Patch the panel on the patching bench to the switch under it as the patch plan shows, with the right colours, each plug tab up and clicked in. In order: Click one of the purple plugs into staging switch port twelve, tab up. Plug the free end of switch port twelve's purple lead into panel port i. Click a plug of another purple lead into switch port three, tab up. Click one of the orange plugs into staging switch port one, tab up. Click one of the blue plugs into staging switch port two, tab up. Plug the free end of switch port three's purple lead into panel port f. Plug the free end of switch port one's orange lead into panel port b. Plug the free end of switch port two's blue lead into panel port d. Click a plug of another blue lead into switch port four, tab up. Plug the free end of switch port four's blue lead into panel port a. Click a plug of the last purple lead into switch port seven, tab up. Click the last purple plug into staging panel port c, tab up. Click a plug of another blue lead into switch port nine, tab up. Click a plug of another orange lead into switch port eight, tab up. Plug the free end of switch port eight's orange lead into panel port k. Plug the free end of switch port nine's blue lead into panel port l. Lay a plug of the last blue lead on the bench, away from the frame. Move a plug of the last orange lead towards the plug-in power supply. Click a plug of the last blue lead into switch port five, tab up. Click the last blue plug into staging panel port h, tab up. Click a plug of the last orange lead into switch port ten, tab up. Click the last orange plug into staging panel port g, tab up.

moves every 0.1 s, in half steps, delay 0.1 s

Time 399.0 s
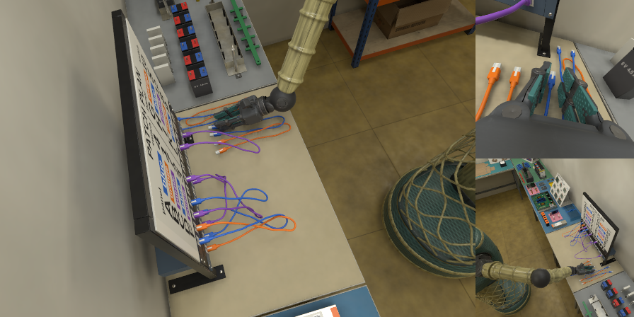C562 R457727409406534492491500600025e562610461

hold
R500498498
R500498500
hold
hold
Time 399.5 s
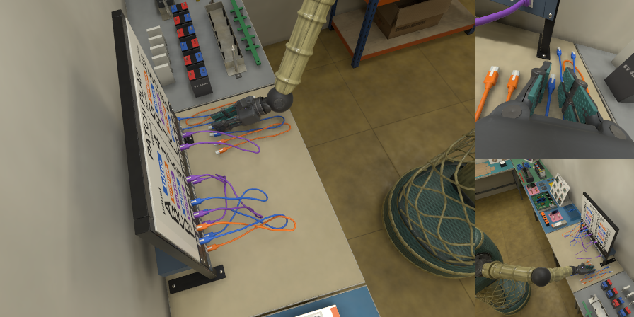C562 R455727408406534492491500600025e562610461

hold
R500498500500500500475
hold
hold
R502500498
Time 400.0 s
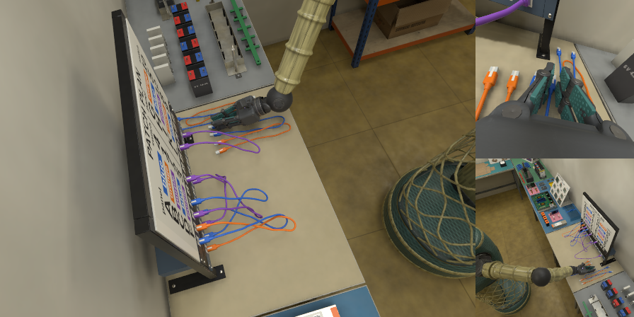C562 R455727408406534492491500600013e562610461

hold
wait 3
R502492500
R508480498
R522460498500494500500
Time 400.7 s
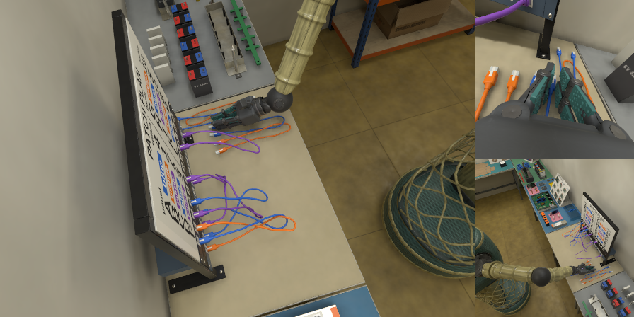C562 R455726408406534492491500600013e562610461

R540442496500488500500
R562432494500482500500e552452564
R578426490500476500500e564452576
R584428488500472502500e570458582
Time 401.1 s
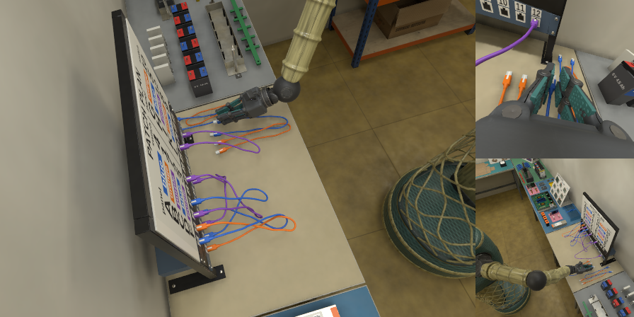C562 R463716408407535484483500599013e570602470

R584430488498472500500
R578432484500474500500
R570434480500478500500
R540446466e530462506
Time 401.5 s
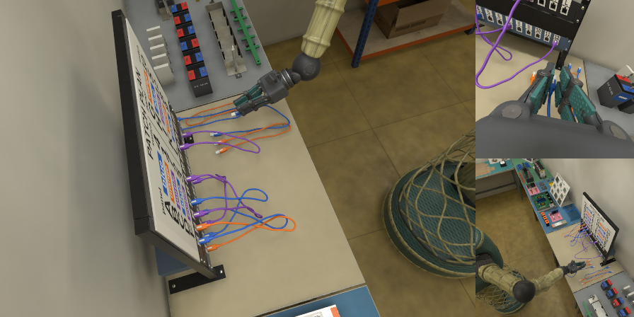C562 R483699404413534465463500593013e589592489

R500462446500500500500e486456446
R460482424502514500500e446454390
R436496412502522500500e426462352
R428504414500522500500e428478352
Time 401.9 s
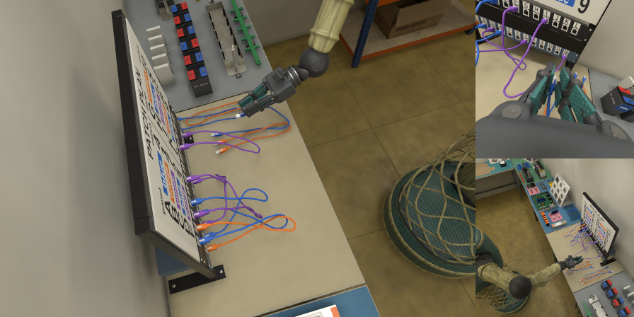C562 R480692392412534468466500594013e580583469

R428510424500516500500e438498374
R432518438500508500500e450514404
R436524442e456526426
R444526446e462532438
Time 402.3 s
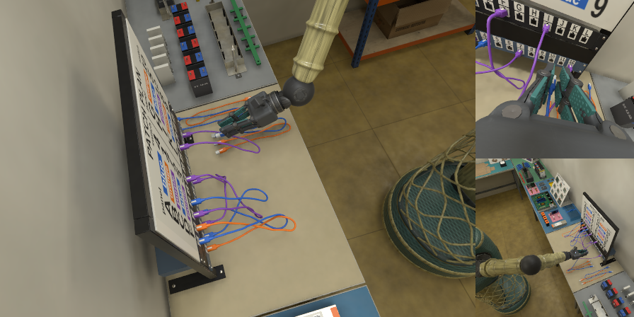C562 R465695377409534477475500597013e568585447

R452526448e466532442
R458522454500498500500e472530450
R462518462e478524458
R470512476e484520472
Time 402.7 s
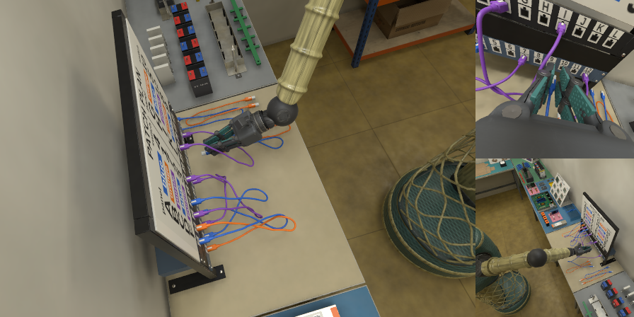C562 R455700366409534476474500597013e562591436

R480506490e492512486
R490500496e496506494
Re498502498
R500498498
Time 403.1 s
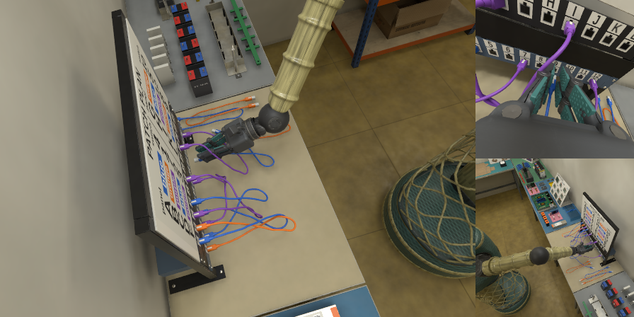C562 R451702364409534476474500597013e561593434

hold
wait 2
R500498500
hold
hold
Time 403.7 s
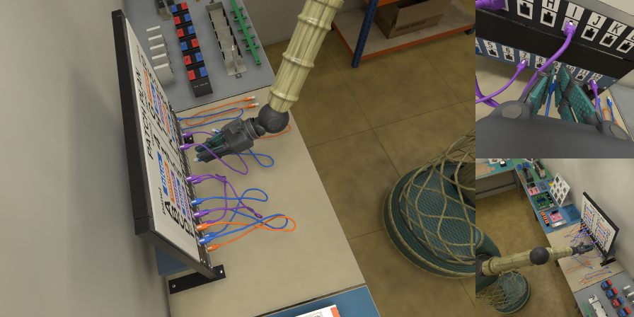C562 R451702364409534476474500597013e561593434

R502498500
hold
R498498496
R492500492
R488502492
R490500494
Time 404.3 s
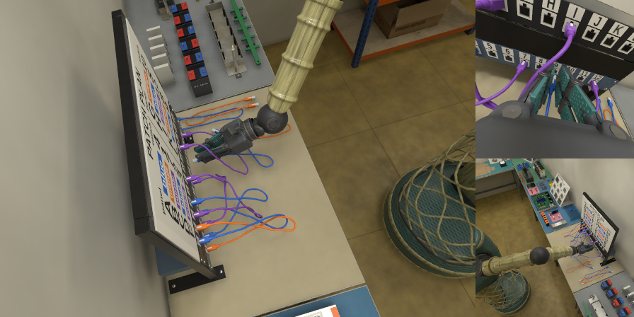C562 R449702364409534476474500597013e560594434

R494500496
R492500496
R490500496
R488498496
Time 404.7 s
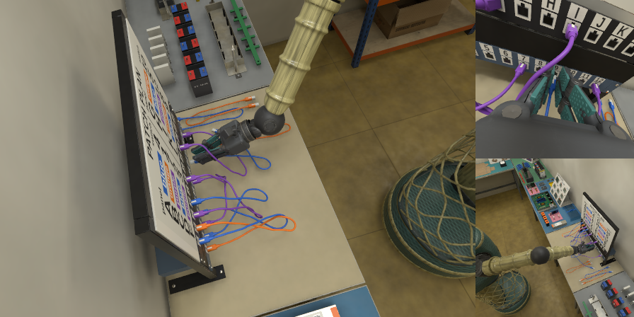C562 R447702363409534476474500597013e559595432

R488498498
R490498496e498502492
R488498496e496506492
R488498496e496506494
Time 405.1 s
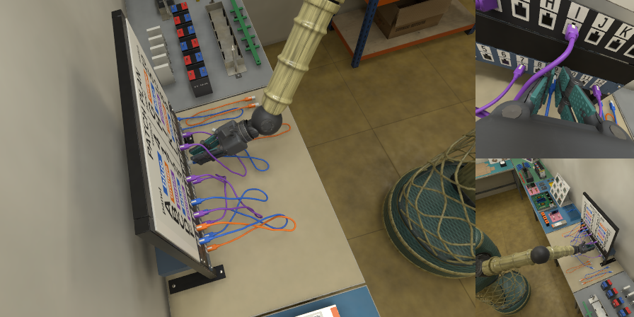C562 R446702363410536476474500597013e559595431

R488498496498500504500e496508498
hold
hold
hold
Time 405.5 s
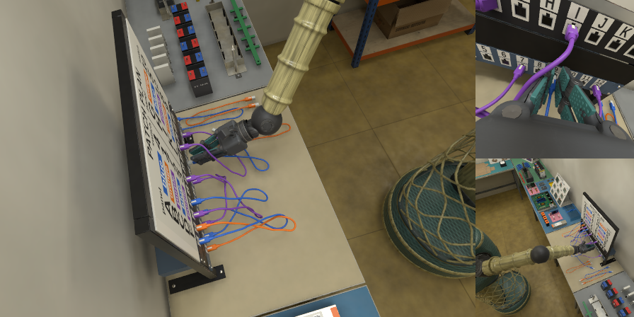C562 R446702363410536476474500597013e559595431

hold
R498498498
R508498500
R512502502
R510498504
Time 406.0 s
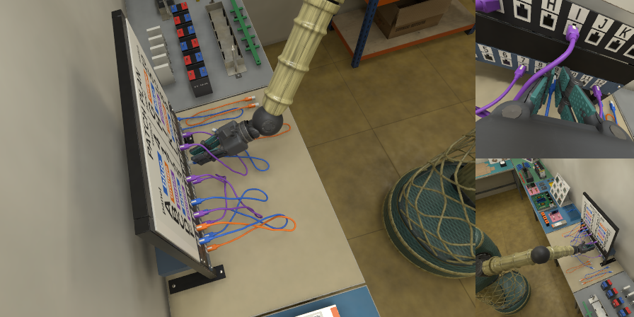C562 R447702362409534475474500597013e559595432

R504498504
hold
hold
hold
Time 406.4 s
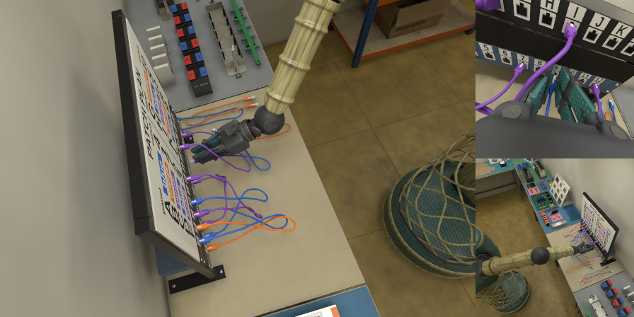C562 R447702363409534475474500597013e560595433

hold
hold
hold
R502498496
R502498494
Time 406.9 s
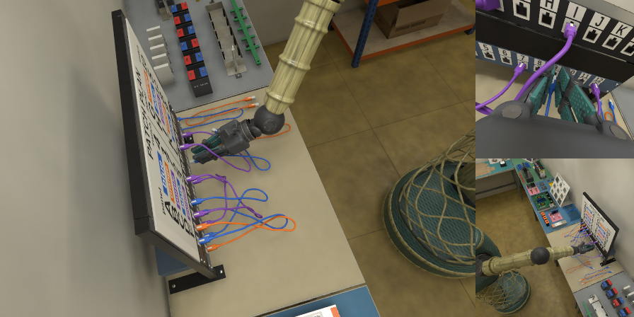C562 R448702363409534475474500597013e560595433

hold
hold
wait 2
R500498498
R500496496
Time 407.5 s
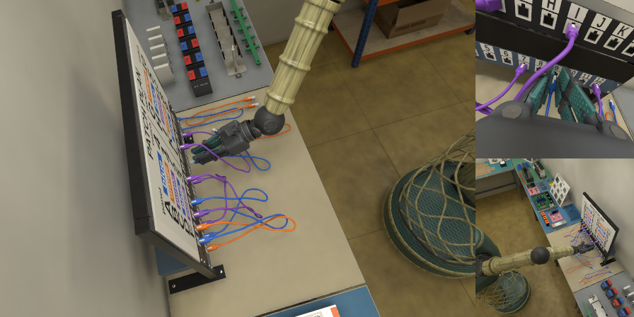C562 R448702363409534475474500597013e560595433

R498496496
hold
R494498498
R490498496
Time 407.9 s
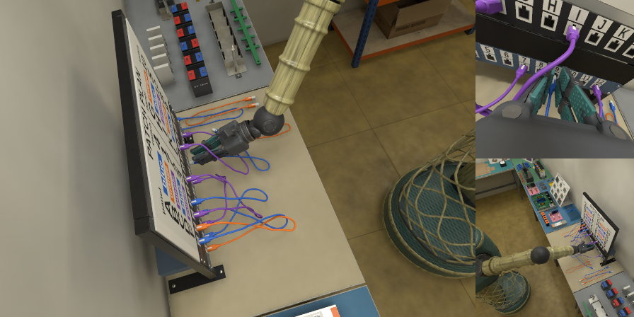C562 R447702362409534475474500597013e559595432

R488498496
R488498496
hold
hold
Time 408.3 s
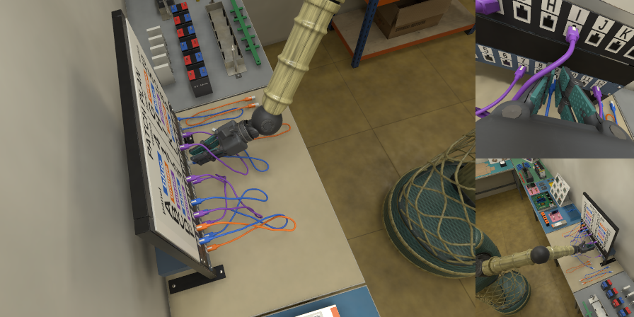C562 R446702362410535475474500596013e559595432

hold
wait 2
R498498498
R508498500e502498502
R510500502e502498502
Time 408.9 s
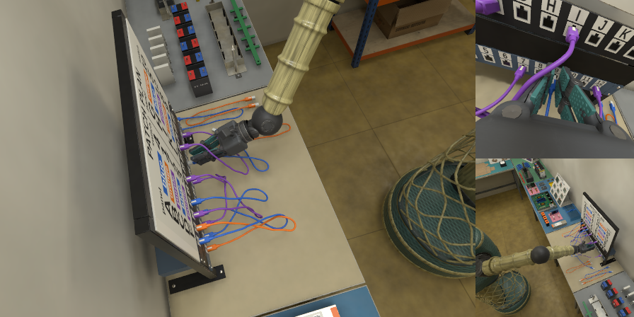C562 R447702362409534475474500597013e560595432

R510498502
R504498502
hold
hold
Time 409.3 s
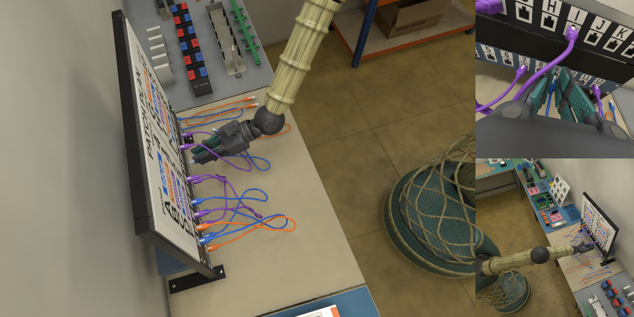C562 R448702363409534475474500597013e560595432

hold
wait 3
R500498498
R498498498
R496498498
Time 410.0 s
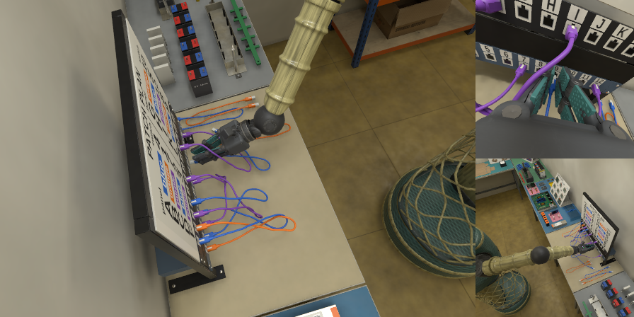C562 R447702363409534475474500597013e560595432

R494498498
R490498496
R490500496
R490498496
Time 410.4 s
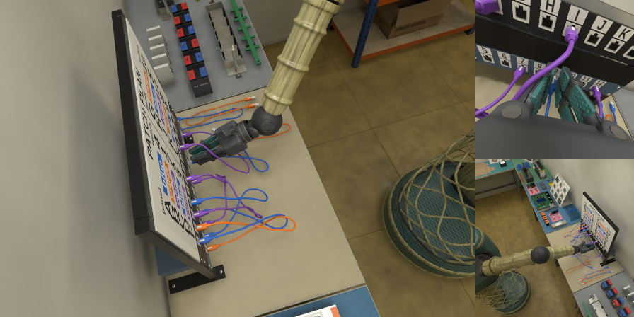C562 R446702362409534476474500597013e559595432

hold
R496498496500500500500
hold
hold
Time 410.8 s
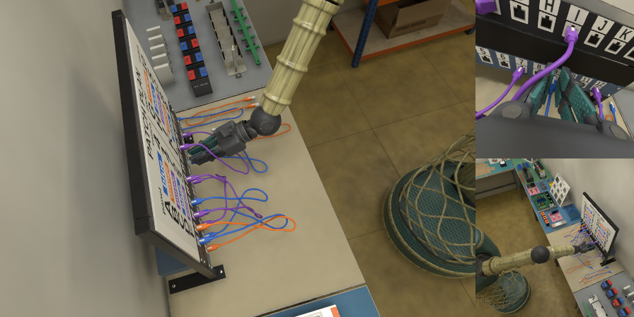C562 R445702362409535476474500597013e559595431

R486500494496500500500
R476500492494500498500
R478502490502498500500
R482502490508498506500
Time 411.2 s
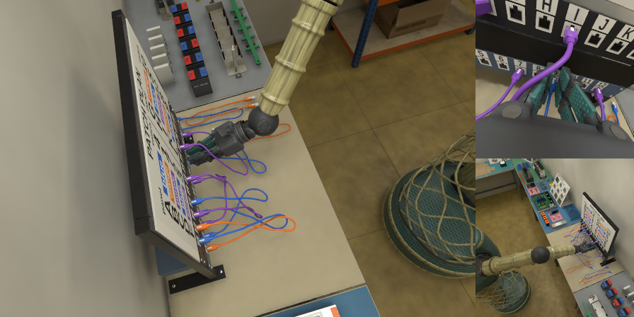C562 R443702362410536476474501597013e559596430

R482502490506500506500
R486500492500500504500
R484500494494498502500
R482502494492498502500e494518512
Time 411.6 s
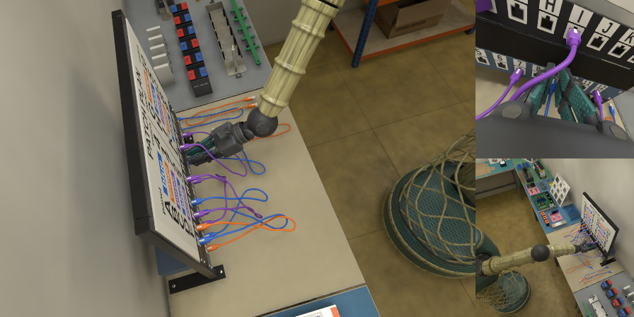C562 R443702362410536477474499597013e559595428

R482502492
R480502490500500504500
hold
R480502490
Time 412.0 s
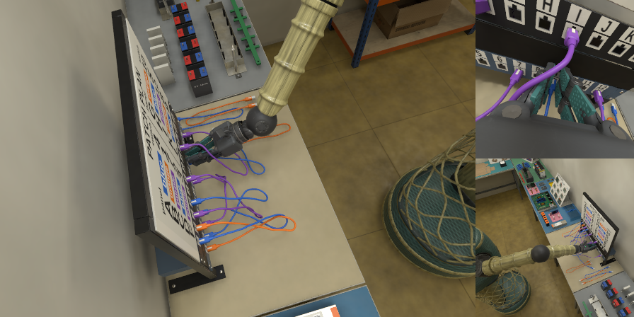C562 R443702362410537476474500597013e559596429

hold
hold
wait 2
R492500494
R502498496
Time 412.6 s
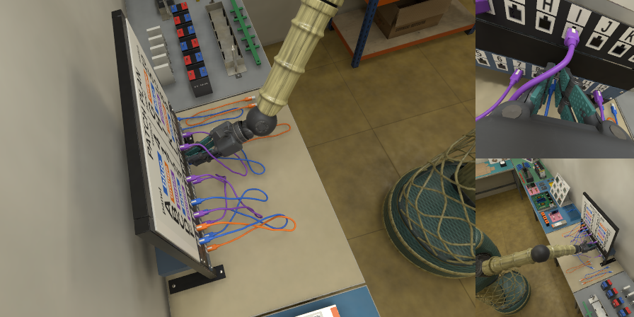C562 R443702362410536476474500597013e559596429

R504498496
R504498496500500502500
R502496496
hold
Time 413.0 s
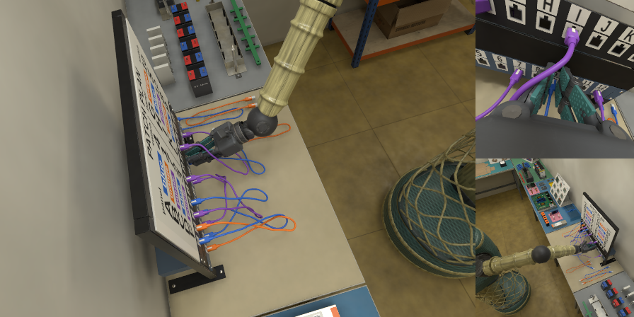C562 R443702362409535476474500597013e559596430

hold
R502498498500500502512
hold
hold
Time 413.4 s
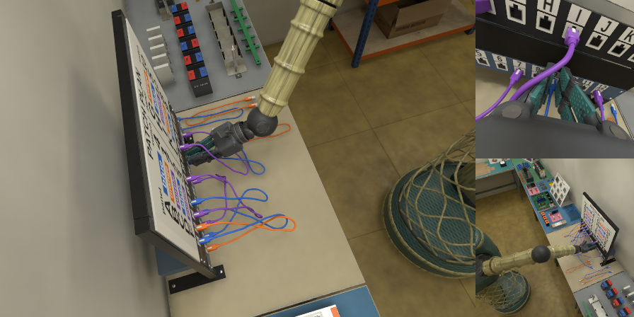C562 R443702362409535476474500597014e559596430

hold
R502500500
hold
hold
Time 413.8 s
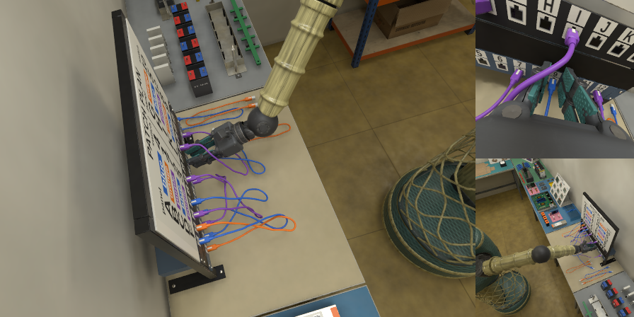C562 R443702362409534476474500597025e559596430

R508494500
R518488504
R534482508
R548480512500502500500e518466516
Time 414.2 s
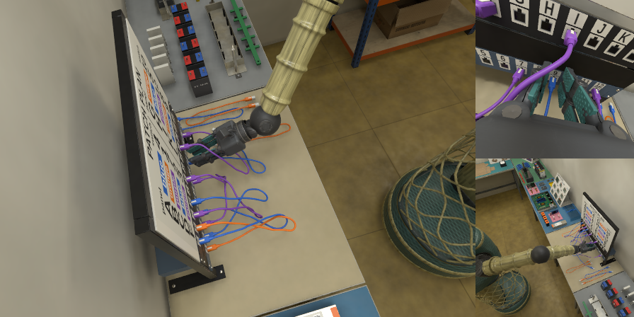C562 R447700363409534476474500597025e560593433

R560484518e522462520
R566486524500502500500
R566490546500504500500
R566492566e530478566
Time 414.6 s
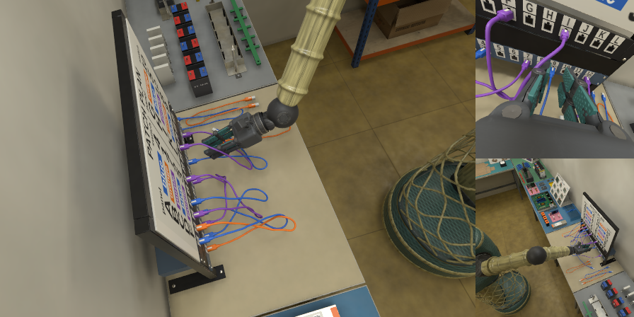C562 R460697369409534478476500597025e565587440

R562500584500504500500e532486578
R556508592e532498586
R544522594500504500500e526512586
R534536590500504500500e518524576
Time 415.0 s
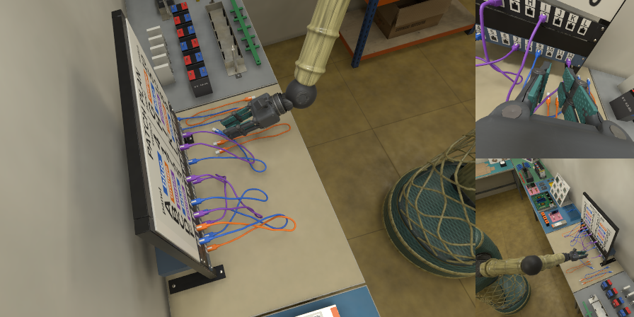C562 R472698385408534479478500598025e571585453

R522552568500504500500
R510562542500504500500
R496564512
R484558488e466542474
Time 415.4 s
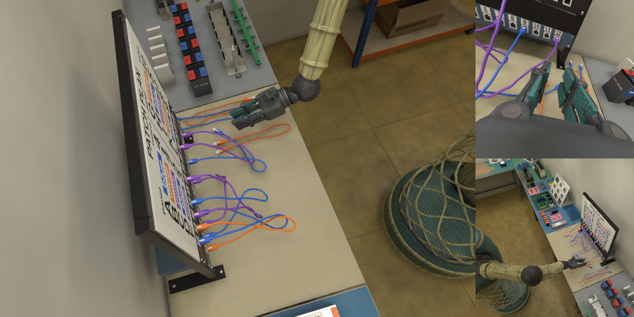C562 R475710397408534482481500598025e572592465

R476546472e466530460
R474532468e470526458
R480518476
R488510486
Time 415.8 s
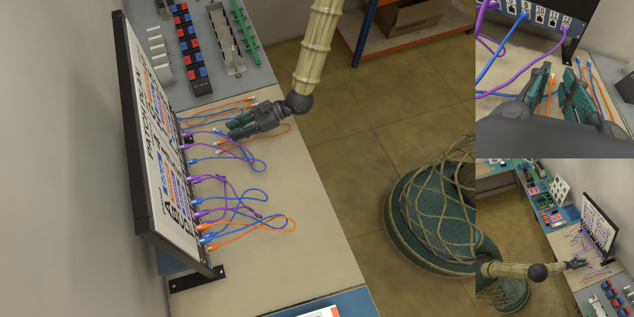C562 R470719392408534482481500598025e565600458

R496502490
R498500494
R500498496
hold
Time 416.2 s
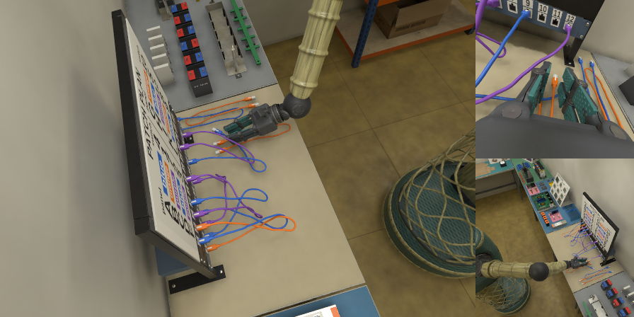C562 R469720391408534482481500598025e563602456

R500498500
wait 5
R502498502
hold
hold
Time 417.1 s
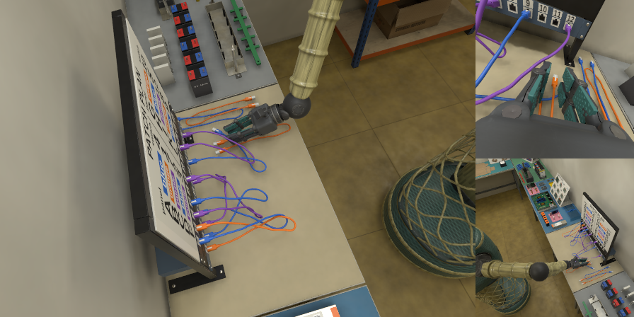C562 R469720391408534482481500598025e563602456

hold
R492500500500500496500
R484504502502500494500
R472508504502500490500
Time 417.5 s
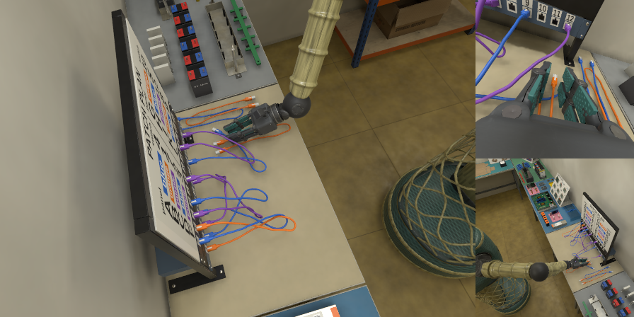C562 R468720391408535482481500598025e563601456

R464514504502500486500
R466518502502500488500
R478522500502500492500e490504474
R490518500e492506482
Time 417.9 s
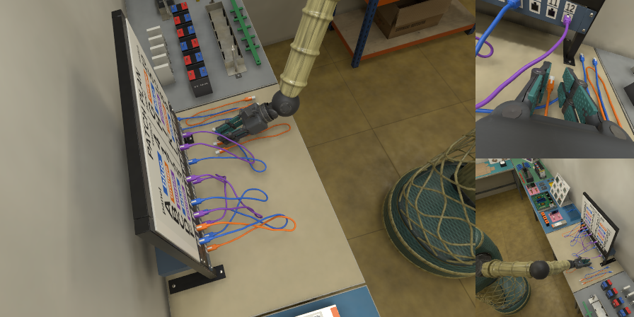C562 R461723392411543482481500598025e562602453

R498510500e494506490
Re498502498
R502500498
hold
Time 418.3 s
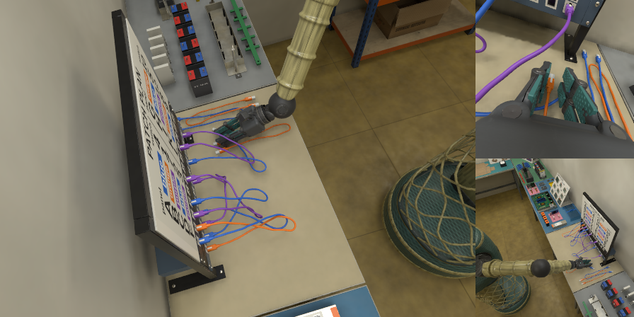C562 R460726392412544482481500598025e561603450

hold
R500498500
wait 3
R502498498500500500475
hold
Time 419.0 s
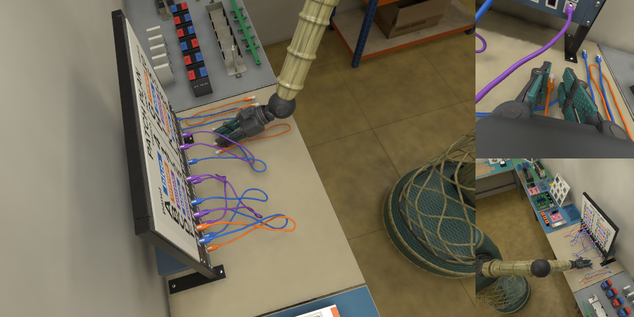C562 R460726392412544482481500598025e561603450

hold
R500500500
hold
hold
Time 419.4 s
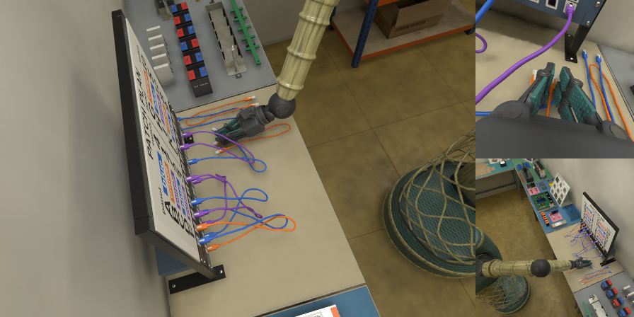C562 R460726392412544482480500598013e561603450

R506494502
R516488506
R540480510500500502500
R564476516500498502500
R590478522500496504500e534474558
